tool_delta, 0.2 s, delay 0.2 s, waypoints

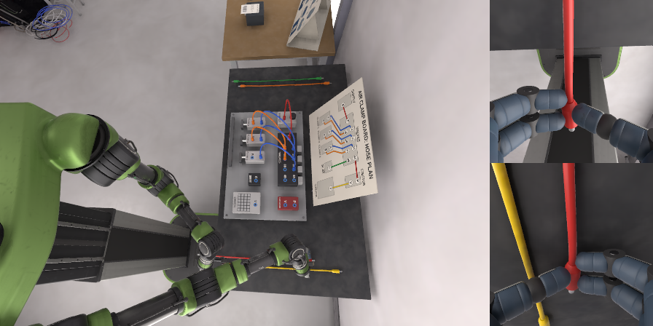R 143 1186 -41, 32 94 8, -6 -7 100, 4, tips 0 -9 127, 12 12 131, -12 12 132. L -316 1166 -20, -31 95 11, -20 5 -98, 4, tips 0 9 128, 12 -12 130, -12 -12 132. Base. Camera 2014, -11 94 33, 99 11 0

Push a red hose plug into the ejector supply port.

R488493476480519529496t500508496i500492496m500491495 L505442495507531509496t500493496i500506497m500509495 B500500500
